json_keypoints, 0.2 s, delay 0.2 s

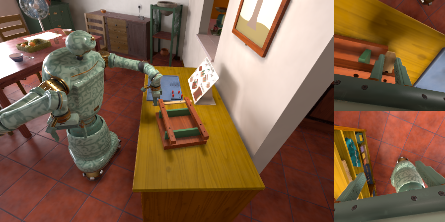R 387 -425 230, 0 0 -100, -86 -51 0, 110. L 598 101 121, 0 0 -100, -51 86 0, 23. Base. Camera 937 -794 851, -20 74 -64, 95 31 6
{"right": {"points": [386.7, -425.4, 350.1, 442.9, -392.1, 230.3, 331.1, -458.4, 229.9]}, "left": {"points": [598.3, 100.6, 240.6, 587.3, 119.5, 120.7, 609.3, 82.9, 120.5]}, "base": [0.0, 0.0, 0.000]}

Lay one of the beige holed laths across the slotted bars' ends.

{"right": {"points": [387.1, -425.3, 350.0, 443.3, -392.1, 230.1, 331.4, -458.4, 229.9]}, "left": {"points": [609.8, 108.3, 240.1, 604.6, 117.5, 120.1, 615.0, 100.3, 120.1]}, "base": [-0.1, 0.0, 0.000]}
